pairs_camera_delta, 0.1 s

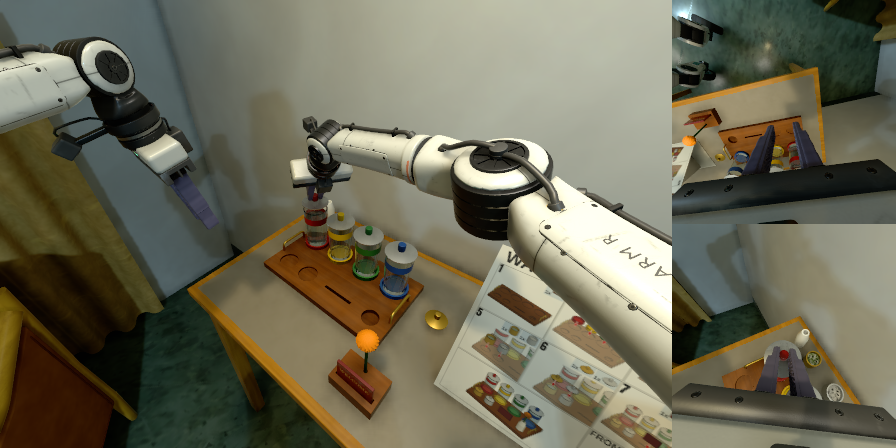R -56 -79 753, -16 26 95, 96 -17 21, 16. L -245 -15 528, 17 66 73, -72 -42 55, 33. Base. Head -14 38. Camera 589, 0 -79 -61

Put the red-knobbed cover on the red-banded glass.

R: position x=+0 y=+1 z=+1 grip=-16 | L: position x=+0 y=+0 z=+0 grip=+1 | base forward=+0 left=+0 turn_left=+0.0
